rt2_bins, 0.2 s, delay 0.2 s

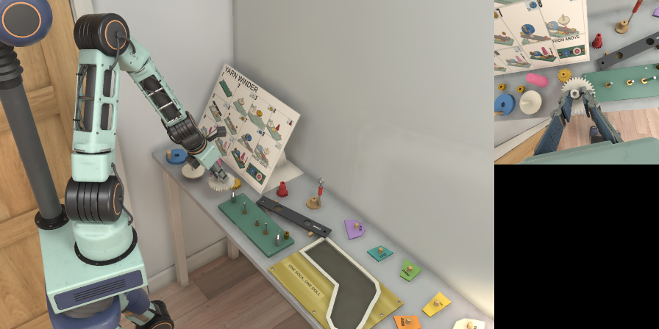R 412 254 123, 42 18 -89, 37 -93 -1, 22. Base. Camera 23 -921 1176, 29 72 -63, 93 -38 0

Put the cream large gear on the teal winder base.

0 140 106 120 128 127 129 233 128 128 128
